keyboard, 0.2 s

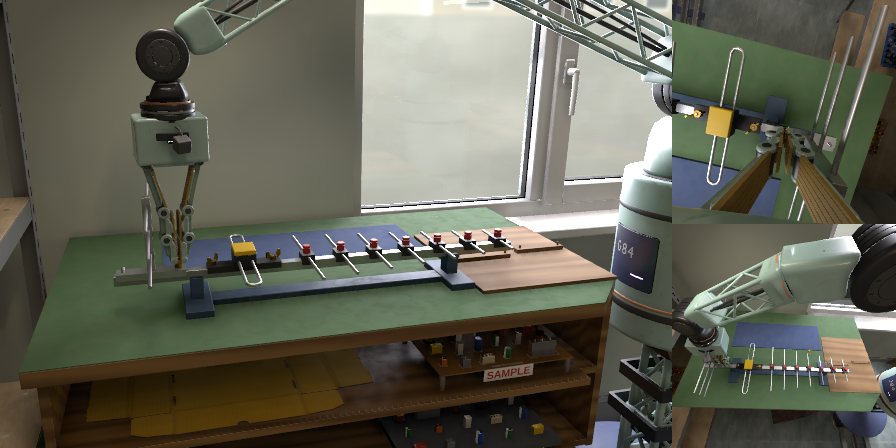R -282 385 1099, 0 100 0, -93 0 -36, 3. Base. Camera 1293, 0 29 96, 100 0 0

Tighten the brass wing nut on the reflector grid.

> w1 e18 x3
